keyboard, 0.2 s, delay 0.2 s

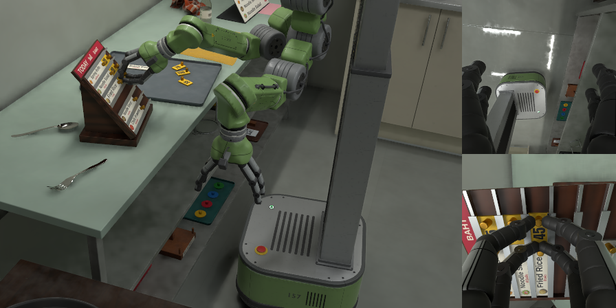R -286 781 1579, -78 61 10, 61 79 -8, 6, tips 19 -11 147, 18 11 147, -18 6 146, -18 -6 146. L 32 837 1105, 0 100 0, -96 0 28, 126, tips 18 74 147, 18 -74 147, -18 -74 147, -18 74 147. Base. Camera 927, 2 56 83, 100 -4 0

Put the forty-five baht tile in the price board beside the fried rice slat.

R> d3 r3 z5 thumb 0 -2 -1 index 0 1 0 middle 0 2 0 ring 0 -1 0
